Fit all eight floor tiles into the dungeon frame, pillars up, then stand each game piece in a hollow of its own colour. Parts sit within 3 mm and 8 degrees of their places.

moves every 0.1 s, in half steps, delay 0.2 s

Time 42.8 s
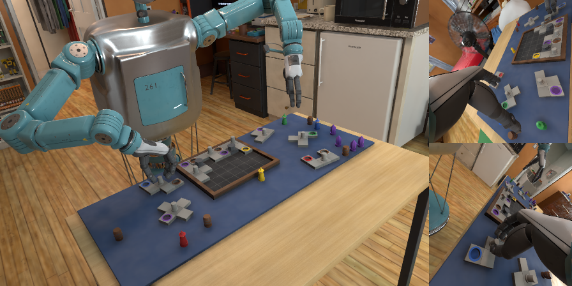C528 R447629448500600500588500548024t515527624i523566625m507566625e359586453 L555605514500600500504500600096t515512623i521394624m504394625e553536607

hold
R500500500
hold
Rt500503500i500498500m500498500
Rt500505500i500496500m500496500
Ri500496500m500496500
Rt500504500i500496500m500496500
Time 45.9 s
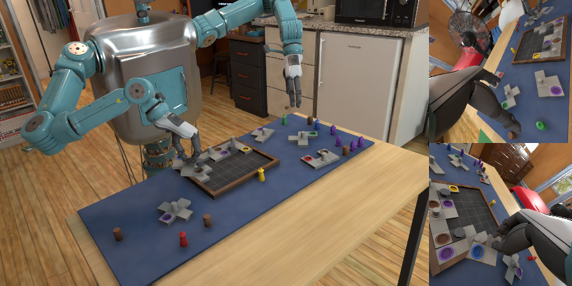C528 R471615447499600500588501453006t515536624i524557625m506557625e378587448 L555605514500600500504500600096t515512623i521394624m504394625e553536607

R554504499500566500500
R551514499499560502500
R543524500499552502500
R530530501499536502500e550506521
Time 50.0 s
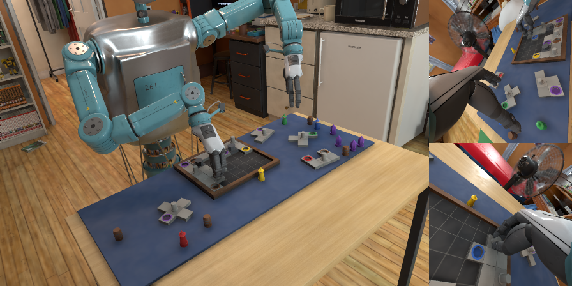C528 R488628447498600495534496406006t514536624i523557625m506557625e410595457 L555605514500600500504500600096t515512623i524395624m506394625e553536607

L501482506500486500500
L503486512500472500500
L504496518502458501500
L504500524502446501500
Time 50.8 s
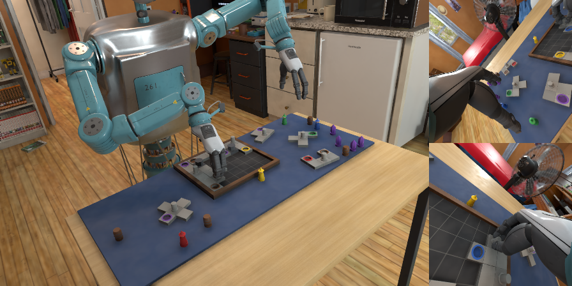C528 R488628447499600496534496406006t514536624i523557625m506557625e410595457 L555601519500600500463500593096t515512623i524395624m506394625e551534612

L501500506500486500500
L500500503500494500500
hold
hold
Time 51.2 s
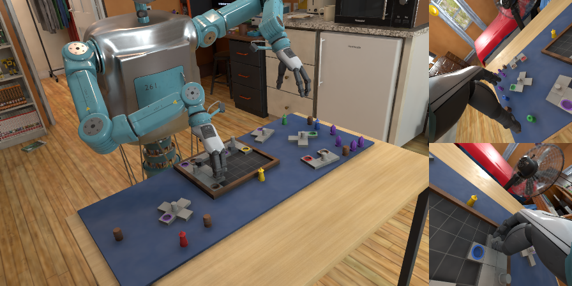C528 R488628447498600495534496406006t514536624i523557625m506557625e410595457 L556601522500600500443500582096t515512623i524395624m506394625e551536613

hold
Ri499493497m500498499 L503500502
L513498510501496498500
L524494518500492497500
L532492527499490494500
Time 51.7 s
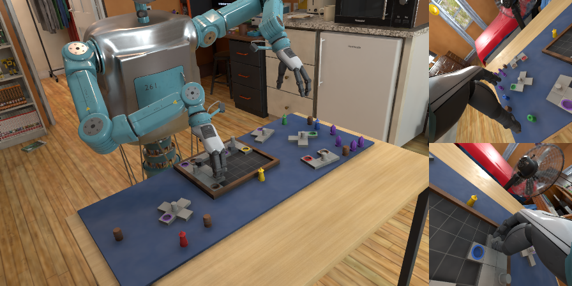C528 R488628447498600495534496406006t514536624i523556625m506557625e410595457 L556601523500600500442500582096t515512623i524395624m506394625e551536614

L534494534499488494500
L530498536500486497500
L524504531500488500500
L514508521500492500500e493586515
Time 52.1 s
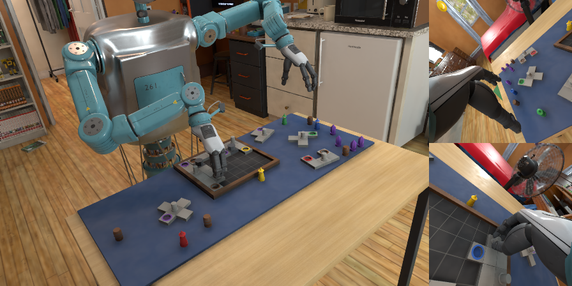C528 R488628447498600496534496406006t514536624i524556625m506557625e410595457 L563600529503600499436503577096t515512623i524395624m506394625e550544620

L502510507500496503500e498594496
L489512494502502504500e500594480
L480508480500508503500e503586464
L472506471500510503500e504580452
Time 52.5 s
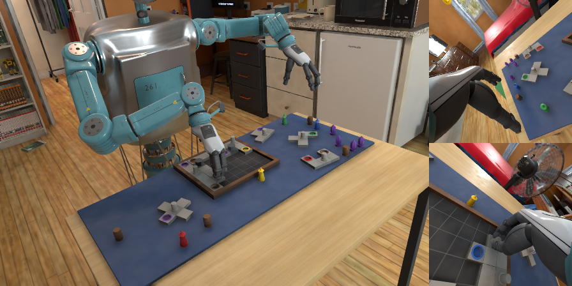C528 R488628447498600496534496406006t514536624i524556625m506557625e410595457 L565601532501600499432502573096t515512623i524395624m506394625e549564624

L470500464502512501500e505566445
L470496467502514501500e503550447
L475494473500512500500e502536456
L483496479500508500500e502524466
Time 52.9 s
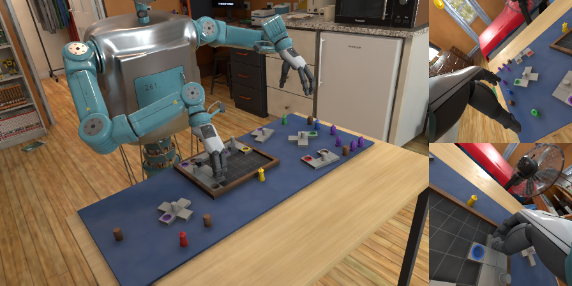C528 R488628447498600495534496406006t514536624i524556625m506557625e410595457 L559602526500600500438500579096t515512623i524395624m506394625e550580614

L491498488
hold
L500500500
hold
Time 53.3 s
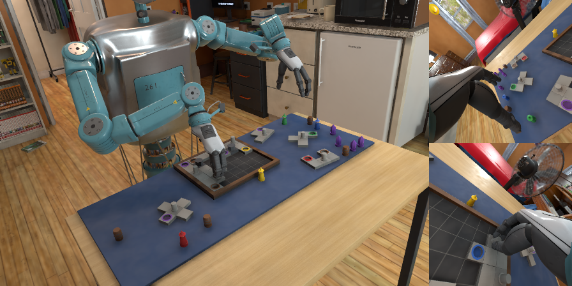C528 R488628447498600495534496406006t514536624i524556625m506557625e410595457 L556601522500600500442500581096t515512623i524395624m506394625e550586607

hold
Rt501505499i499496499m500499500 L498500499t500496501i500508501m500505500
Rt500501500i500499500m500499500 L495502496500502500500t500490501i500514501m500511500
Rt500499500i500501500m500501500 L489506494500506500500t500489501i500514500m500512500
Rt500498500i500501500m500502500 L482512491500508500500t500487500i500511500m500512500
Rt500498500i500502500m500503500 L475516486500510500500t500488500i500512500m500512500
Rt500497500i500503500m500503500 L472518483501512498500t500488500i500513500m500512500
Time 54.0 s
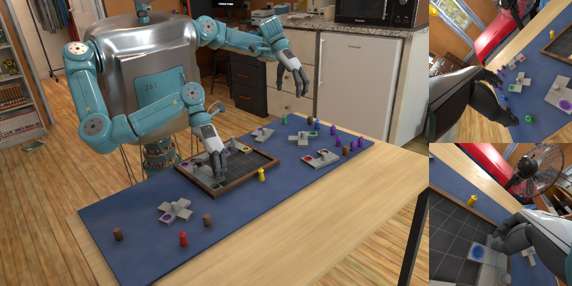C528 R488628447498600495534496406008t514534625i524558625m506558625e410595457 L554602522500600500444500583079t515502624i524409625m506405625e550586607

R500496500t501495500i500506500m500505500 L468518483500514500500t500487500i500512500m500512500
R498486499 L468518483500514500500t500489500i500512500m500512500
R497468498 L470520484500514500500t500490500i500511500m500512500
R492452497500496500500m500502500 L468520483500514500500t500491500i500505500m500512500
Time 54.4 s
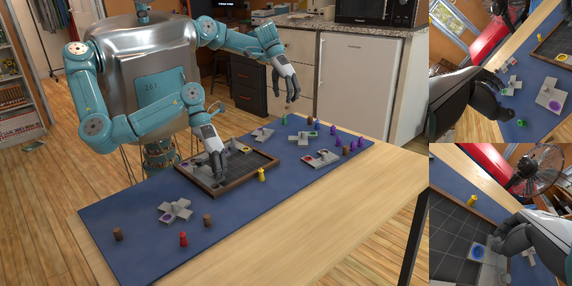C528 R488628447498600495534496406017t514531625i524562625m506562625e410595457 L548606518500600500452500588050t515487624i524424625m506420625e549589604

R476444489502488501500 L468520483500514500500t500490500i500504500m500505500
R453444479503480500500 L468518483500512500500t500497500m500504500
R428450469503468500500e407474460 L468518483500512500500t500496500
R410458463503458500500e376470464 L468518483500514500500t500498499i500502499m500503499
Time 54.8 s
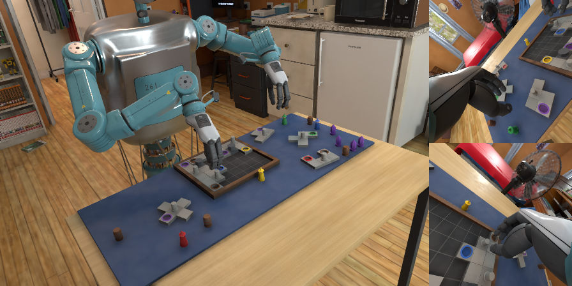C528 R484618445498600496540497408021t515529624i524564625m506565625e408592455 L542610514500600500461500592029t515476625i524432625m506431625e548592601

R399464457503454500500e359468476 L470518484500514500500t500493499i499504499m500504499
R395466456503452500500 L470518484500514500500t500499500i500501500m500501500
R393464455503452500500 L472520483500512500500t500496500i500501500m500501500
R393464455503452502500 L475522486500510500500t500502501i500498501m501498501
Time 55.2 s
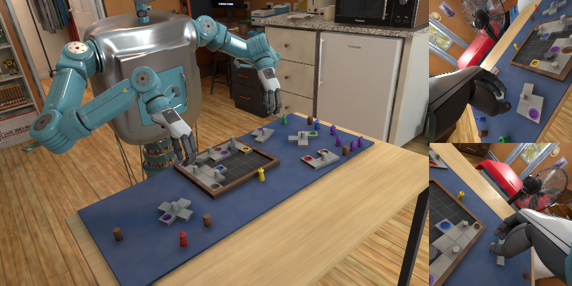C528 R465609437500600497565498424021t515529624i524564625m506565625e384586448 L535614511500600500470500595021t515471624i524436625m506435625e547596598

R396466454503452502500 L482524491500506500500
R399468457504454501500 L489526494500504500500t500502500m500499500
R414470461503460500500 L495522496
R432476470503468500500 L498514499
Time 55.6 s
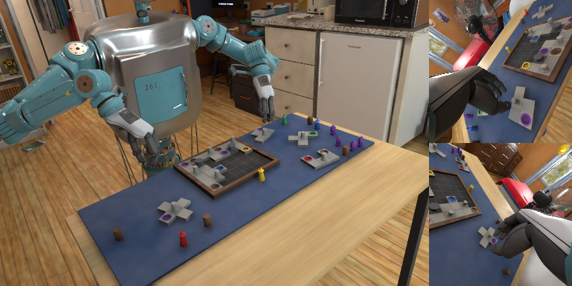C528 R443602428500600499588500452021t515529624i524564625m506565625e356577450 L530618508501600500476500597023t515472625i524434626m507434626e545599595

R458486482502480501500 L502506501
R479494491502490501500 L502502501
R492498497
hold
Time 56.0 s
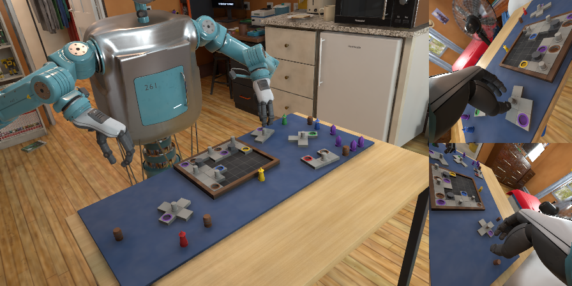C528 R431597423500600500595500470021t515529624i524564625m506565625e344570455 L530621508501600500477500597023t515472624i523434626m506434625e544600596

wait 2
L500502500
L501504498
L500512497
L500518497
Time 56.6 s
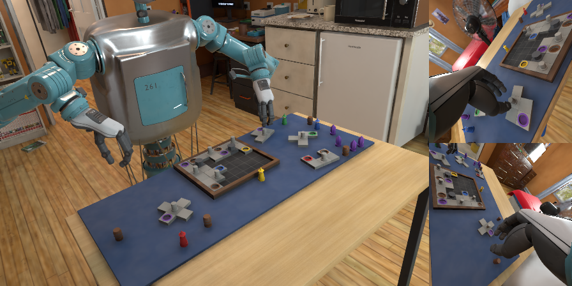C528 R430597423500600501596500471021t515529624i524564625m506565625e344570455 L530621508501600500477500597023t515472624i523434626m506434625e544600596

L501526498
L501530498
L500528500
L500522500500502500500
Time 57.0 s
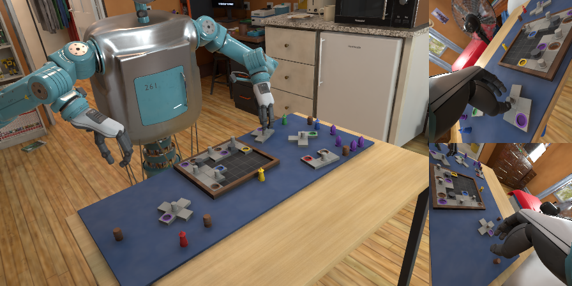C528 R430597423500600501596500471021t515529624i524564625m506565625e344570455 L530625508501600500477500597023t515472624i523434626m506434625e543601597

L500514500
L500508500
hold
hold
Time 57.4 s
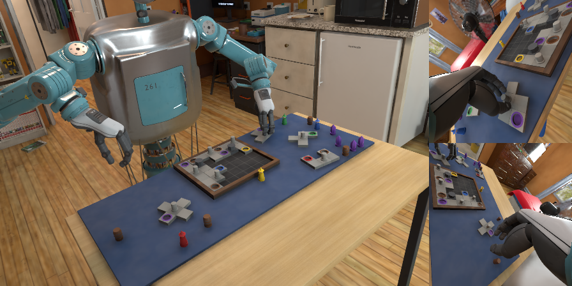C528 R430597423500600501596500471021t515529624i524564625m506565625e344570455 L530630507501600500478500597023t515472624i523434626m506434625e542603599

hold
Lt500495500i500506499m500504500
hold
Li500506500m500504500
Lt500496500i500504500m500505500
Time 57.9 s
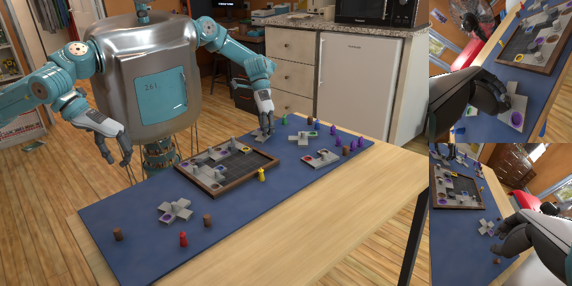C528 R430597423500600501596500471021t515529624i524564625m506565625e344570455 L530630507501600500478500597019t515470624i524437625m506436625e542603599

Lt500496500i500504500
Li500505500m500505500
Lt500501500i501500500m500505500
Li500499500m500505500
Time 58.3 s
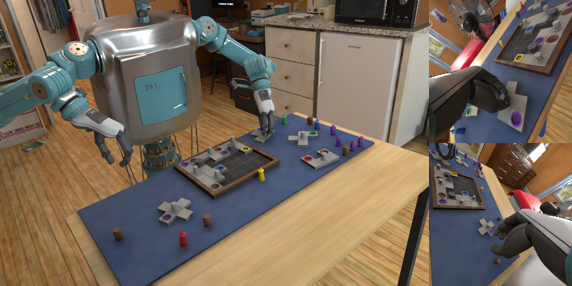C528 R430597423500600501596500471021t515529624i524564625m506565625e344570455 L530630507501600500478500597010t515466624i524442625m506441625e542603599

Lm500505500
Lt500499500i499501500m500503500
Lt500494499i499503499m500501499
Li500504499
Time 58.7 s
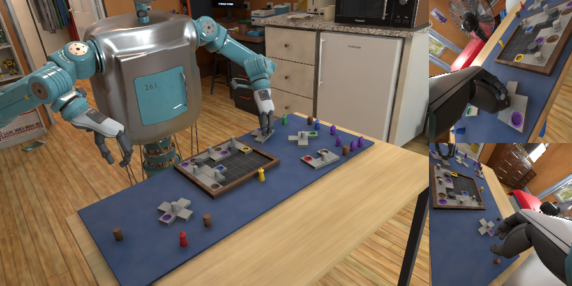C528 R430597423500600501596500471021t515529624i524564625m506565625e344570455 L530630507501600500478500597009t515468625i524441626m506446626e542603599

L500496500t500494498i500503499
L500492500t500494498i500504499m500502499
L498476493t501493498i499504499
L491456483500502500500
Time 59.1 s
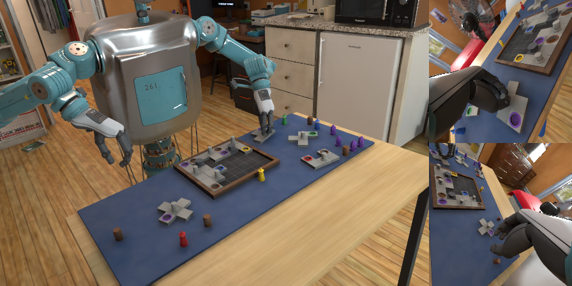C528 R430597423500600501596500471021t515529624i524564625m506565625e344570455 L530629507501600500478500597006t515465624i524442626m506446625e542603599

L480442461500506500500i499505499m500503499
L466442433502510501500t501493498i499506498
L455454409502514501500t501492498
L446474394500516500500t502490497i498507497m500503498
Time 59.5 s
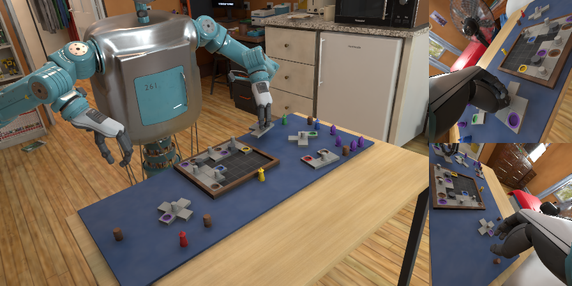C528 R430597423500600501596500471021t515529624i524564625m506565625e344570455 L527620502500600500480500598005t515465624i524442626m506447625e543602591

L442490389498516499500
L442496386498518499500m500504498
L443500384499518502500m499503499
L443500384499518502500
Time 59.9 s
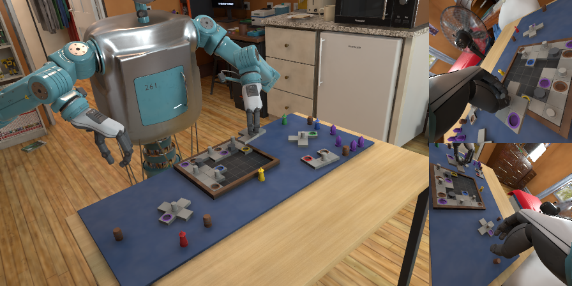C528 R430597423500600501596501471021t515529624i524564625m506565625e344570455 L516615479500600501492499600005t515465624i524443625m507447624e539602565

L444506390497516500500
L449514399497514500500
L460526421497512500500
L475536450497508500500
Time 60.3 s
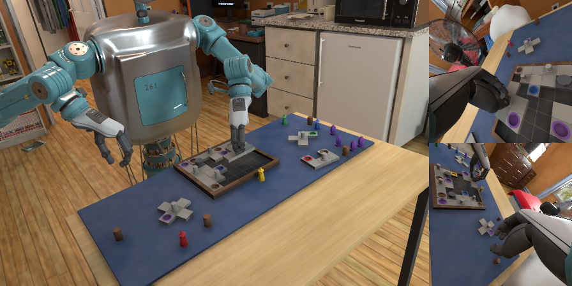C528 R430597423500600501596500471021t515529624i524564625m506565625e344570455 L504616455500600501505499600004t515465624i524443625m506449624e529598543

R500500500 L490536474
L497524490
L500512497498500499500t502492498m501500500
L500506500t502493498i499507498m501499500
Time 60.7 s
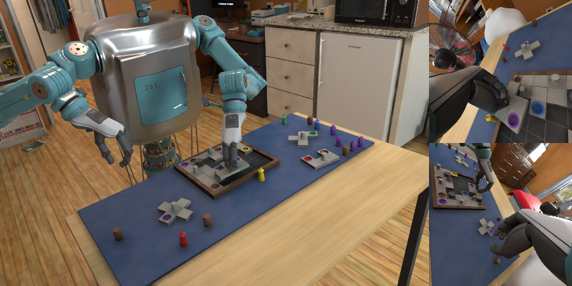C528 R430597423500600501596500471021t515529624i524564625m506565625e344570455 L499622446500600501509499600004t515464624i524443625m506449624e522596535

hold
hold
hold
hold
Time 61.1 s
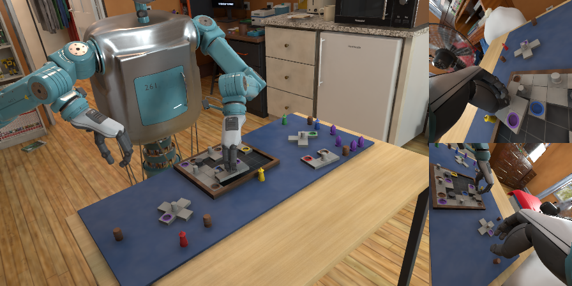C528 R430597422500600501596500471021t515529624i524564625m506565625e344570455 L499623446500600500510500600004t515465624i525443626m506448624e522597535

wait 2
L500500500500496503500
L503504500499486507500
L506508499498480509500
L508508499497476510500
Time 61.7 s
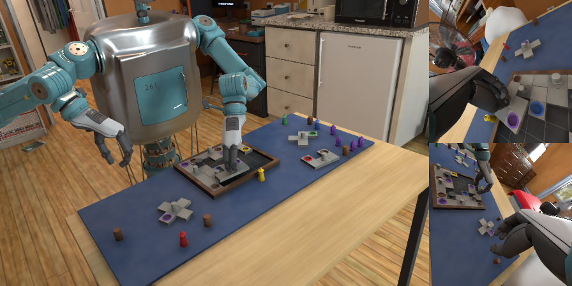C528 R430597422500600501596500471021t515529624i524564625m506565625e344570455 L499623446499600500507500600004t515465624i525443626m506448624e522597536

L506510499498482509500
L503510500
L500512500500498500500
L500512500
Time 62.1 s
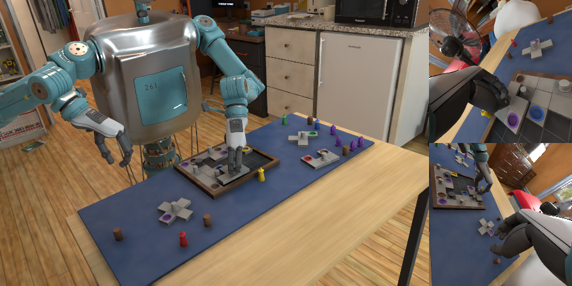C528 R430597423500600501596500471021t515529624i524564625m506565625e344570455 L500626445492600498493501600004t515465624i525443626m506448624e521600537

L498510499
L498508496
L498508499
L500506500
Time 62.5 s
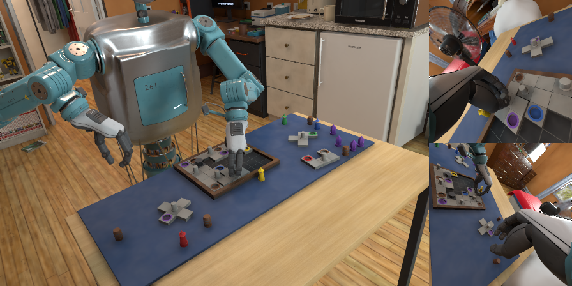C528 R430597423500600501596500471021t515529624i524564625m506565625e344570455 L500628445493600498493501600004t515465624i525443626m506448624e520601538

Lt503493499m500500501
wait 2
Lt503491497i497508497
Lt503490497i497509497m500501500
Lm500501499
Lt503490497
Lt503491497i498508497
Lt501496499i499504499
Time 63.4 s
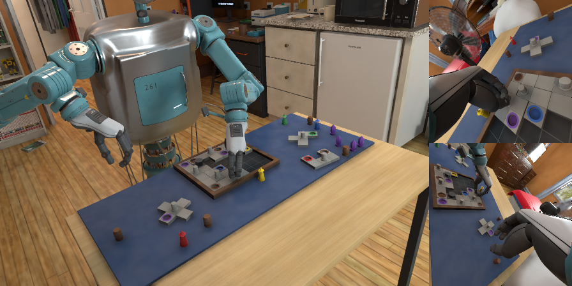C528 R430597423500600501596500471021t515529624i524564625m506565625e344570455 L500628445493600498493501600005t515465624i524442626m506448625e520601538

Lt500501500i500499500m500500501
Lt500501500m500499501
Lt500502500i500498500m500498500
Lt500502500i500498500m500497500
Lt500504500i500496500m500495500
Lt500506500i500494499m500487500
Lt500504500i500496499m500488500
Lm500493501
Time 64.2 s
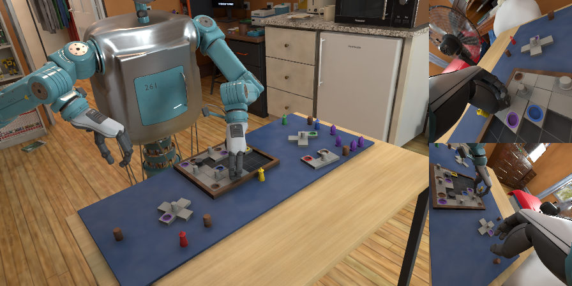C528 R430597423500600501596500471021t515529624i524564625m506565625e344570455 L500629445493600498493501600012t515468624i524438626m506444625e520601538

hold
L500494500m500501500
L500488500
L509472502
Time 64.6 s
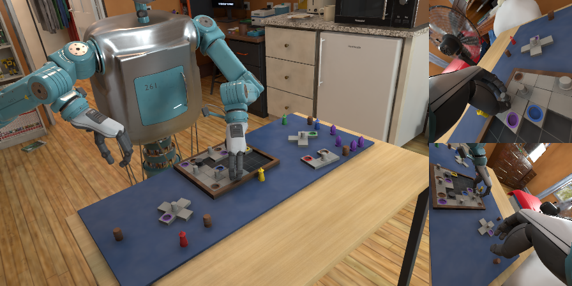C528 R430597423500600501596500471021t515529624i524564625m506565625e344570455 L500629445493600498493501600022t515471624i524435625m506434626e520601538

L520454503500498500500
L548450510501496498500
L576456516501494498500
L602474522502494497500
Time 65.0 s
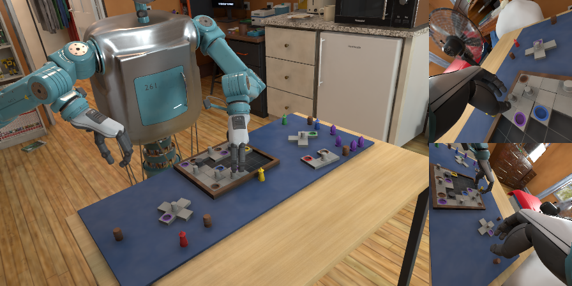C528 R430597422500600501596500471021t515529624i524564625m506565625e344570455 L503622446493600498492501600022t515472624i524435625m506435625e521599537

L617488526501492496500
L624496526501490496500
L624500526501492496500
L624500526501492496500
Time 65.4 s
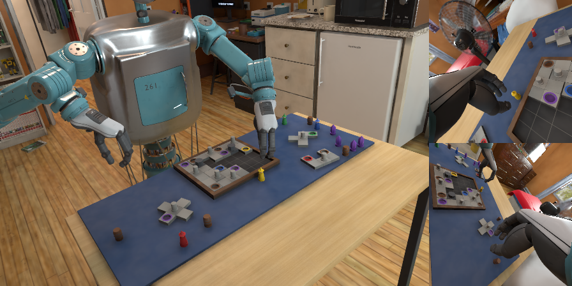C528 R430597422500600501596500471021t515529624i524564625m506565625e344570455 L522617450495600499487501599022t515472624i524435625m506435625e530595541

L624500526502492497500
L617500526502492497500
L604506523501492496500
L578512518501494496500
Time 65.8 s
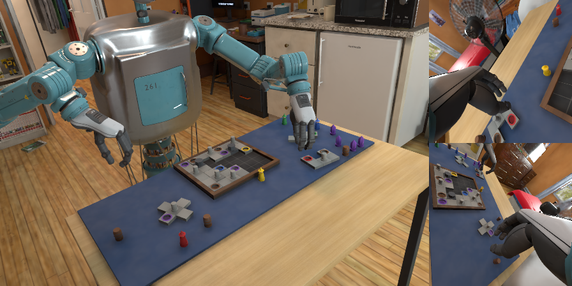C528 R430597423500600501596500471021t515529624i524564625m506565625e344570455 L552617456498600500481500598022t515472624i524435625m506435625e538591547

L548520510500496497500
L525518504
L509514502
L502508501
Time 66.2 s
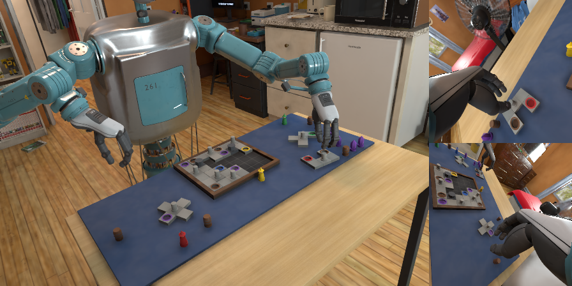C528 R430597422500600501596500471021t515529624i524564625m506565625e344570455 L567620459500600500477500597022t515472624i524435625m506435625e541588549

hold
hold
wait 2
L500502500t500501500i500499500m500498500
L500504500
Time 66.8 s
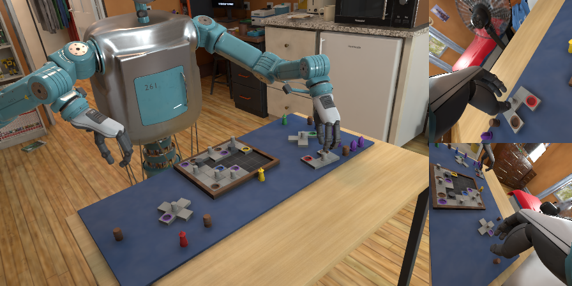C528 R430597423500600501596500471021t515529624i524564625m506565625e344570455 L567621459500600500477500597022t515472624i524435625m506435625e541589549

L498512499
L500518497e502500501
L500524497
L501528498
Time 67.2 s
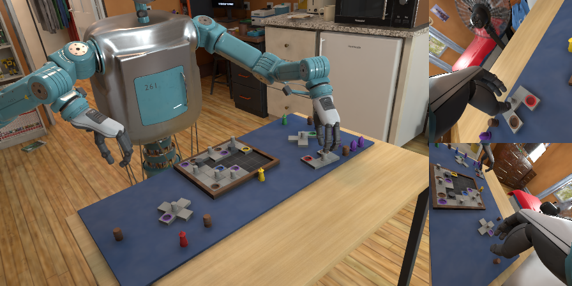C528 R430597423500600501596500471021t515529624i524564625m506565625e344570455 L567623459500600500477500597024t515473625i524434625m506433625e541589549

L500528500
L500522500
L500514500
L500508500
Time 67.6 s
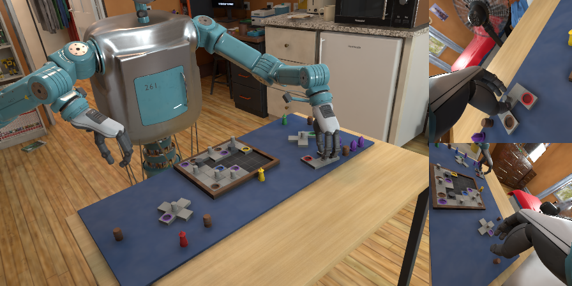C528 R430597422500600501596500471021t515529624i524564625m506565625e344570455 L567628459500600500477500597024t515473625i524434625m506433625e540590550

hold
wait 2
Lt500494500i500504500m500504500
hold
Li499505500m500505500
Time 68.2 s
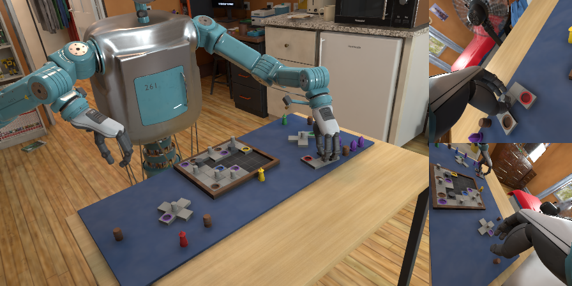C528 R430597423500600501596500471021t515529624i524564625m506565625e344570455 L567630459500600500477500597024t515473625i524434625m506433625e540591550

Lt500495500i499505500m500505500
Lt500495500i500505500m500505500
Lt500495500i500505500m500505500
Lt500500499i500501500m500505500
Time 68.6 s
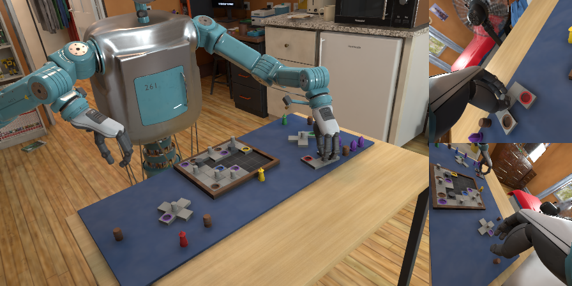C528 R430597423500600501596500471021t515529624i524564625m506565625e344570455 L567630459500600500477500597013t515467625i524439625m506439625e540591550

Lt500498499i500501500m500501500
Lt500494498i499503499m500501499
Lt501489497i499504498m500502498
L500498500
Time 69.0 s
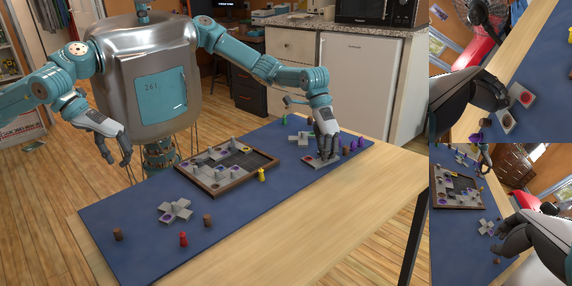C528 R430597422500600501596500471021t515529624i524564625m506565625e344570455 L567630459500600500477500597008t515466625i524441626m506443626e540591550

L500494500t501492498
L494478501
L486460502500498500500i499505499
L467446500500496500500
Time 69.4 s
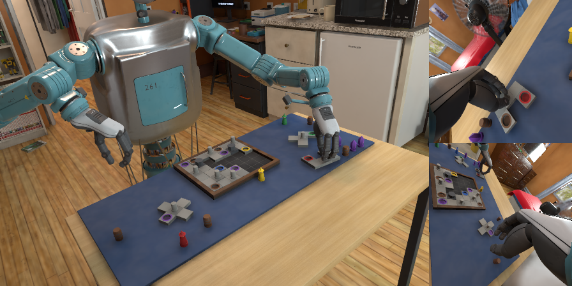C528 R430597422500600501596500471021t515529624i524564625m506565625e344570455 L567629459500600500477500597006t515463624i524441625m507442625e540591550

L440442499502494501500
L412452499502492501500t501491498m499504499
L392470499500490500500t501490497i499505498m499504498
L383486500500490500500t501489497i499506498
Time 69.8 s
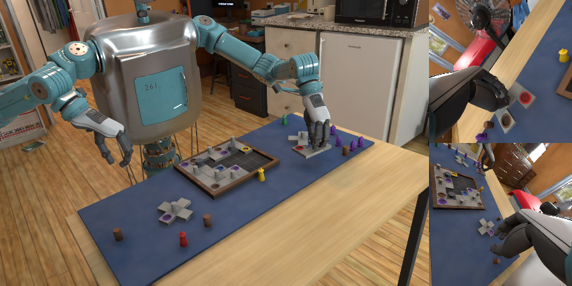C528 R430597422500600501596500471021t515529624i524564625m506565625e344570455 L558618459500600500473500596006t515463624i524442626m507442625e541590550

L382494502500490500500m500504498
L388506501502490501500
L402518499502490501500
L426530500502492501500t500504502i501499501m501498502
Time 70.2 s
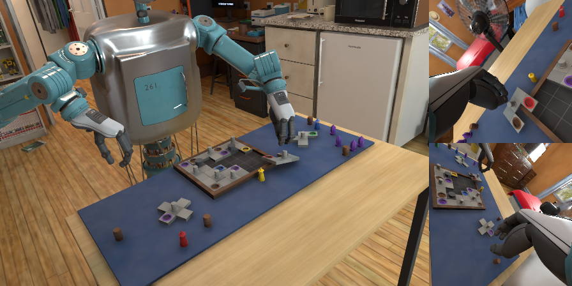C528 R430597423500600501596500471021t515529624i524564625m506565625e344570455 L536615459500600500467500594000t516456623i523446624m506445623e536595549

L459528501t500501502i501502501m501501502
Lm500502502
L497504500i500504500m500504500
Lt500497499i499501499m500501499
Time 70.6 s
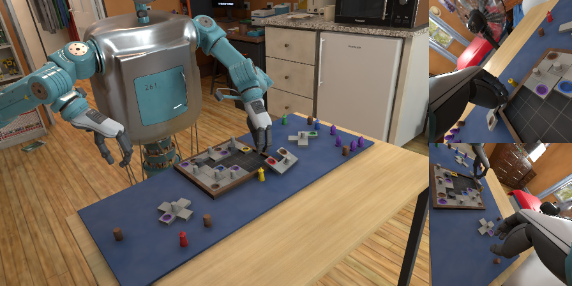C528 R430597423500600501596500471021t515529624i524564625m506565625e344570455 L520620459500600500462500592000t515458624i524446625m507445625e530600546

L500500500t500493497i499503499m500503498
Lt500496498i499500499m500500499
Lt500506500i500494500m500494500
Lt500515500i501488500m500489500
Lt500516501i502487501m500488501
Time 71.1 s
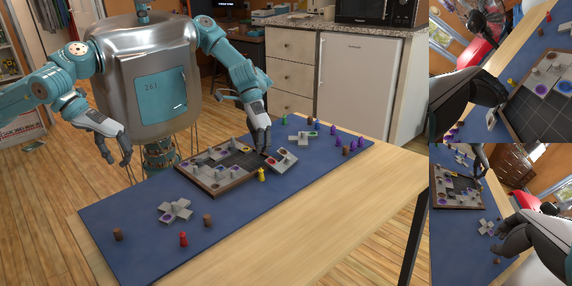C528 R430597423500600501596500471021t515529624i524564625m506565625e344570455 L520620459500600500462500592000t515456624i524447625m507447625e530601546

Li500492500
hold
Lt500502500i499499500
hold
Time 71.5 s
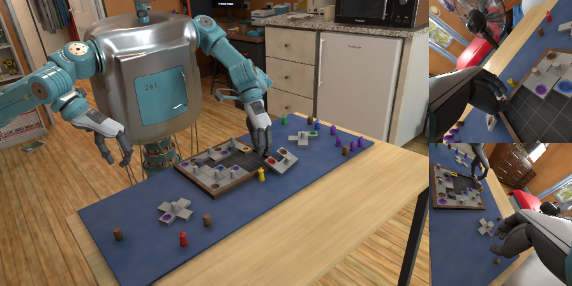C528 R430597423500600501596500471021t515529624i524564625m506565625e344570455 L520620459500600500462500592021t515471625i525435625m507435625e530601546

hold
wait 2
L500496500
L503490500
L510484497502500504500
